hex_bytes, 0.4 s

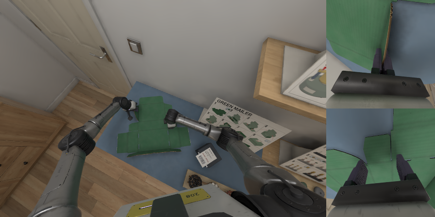R 52 811 197, 0 100 0, 14 1 -99, 70. L -216 814 308, 38 93 5, -92 38 -9, 2. Base. Head -12 69. Camera 852, 0 93 36, 100 0 0

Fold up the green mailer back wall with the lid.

942C9881580080080040B7B296874E81D8268C1FEE800800800800800
